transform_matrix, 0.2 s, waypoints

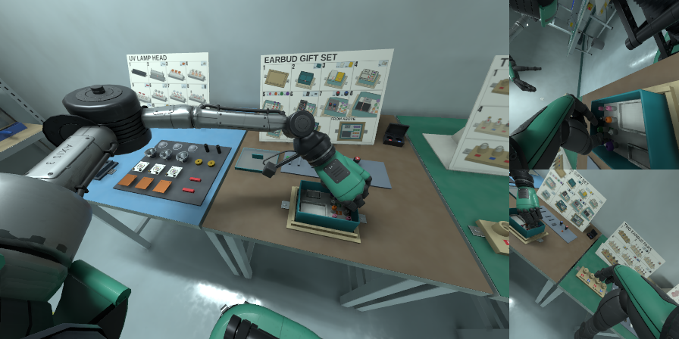R 302 -422 235, 0 0 -100, 98 21 0, 96, tips 15 -12 123, 21 106 124, 4 106 125, -13 107 122, -28 104 102. L 454 -64 61, 33 -38 -86, 71 71 -4, 7, tips 15 -31 125, 15 -63 125, 6 -44 72, -10 -40 65, -22 -39 58. Base. Camera 171 32 423, 62 30 -72, 36 -93 -8
right matrix: -0.213 0.977 0.000 0.302 0.977 0.213 0.000 -0.422 0.000 0.000 -1.000 0.235; gripper: 0.096; thumb: 0.015 -0.012 0.123; index: 0.021 0.106 0.124; middle: 0.004 0.106 0.125; ring: -0.013 0.107 0.122; little: -0.028 0.104 0.102
left matrix: -0.626 0.707 0.330 0.454 0.597 0.706 -0.381 -0.064 -0.502 -0.041 -0.864 0.061; gripper: 0.007; thumb: 0.015 -0.031 0.125; index: 0.015 -0.063 0.125; middle: 0.006 -0.044 0.072; ring: -0.010 -0.040 0.065; little: -0.022 -0.039 0.058
base: 0.000 0.000 0.000

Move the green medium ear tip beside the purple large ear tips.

right matrix: -0.214 0.977 0.003 0.303 0.977 0.214 -0.001 -0.422 -0.001 0.002 -1.000 0.235
left matrix: -0.678 0.668 0.307 0.447 0.567 0.741 -0.359 -0.057 -0.467 -0.070 -0.881 0.073; gripper: 0.005; thumb: 0.015 -0.034 0.124; index: 0.015 -0.063 0.126; middle: 0.006 -0.044 0.074; ring: -0.010 -0.040 0.066; little: -0.022 -0.039 0.059
base: 0.000 0.000 0.001
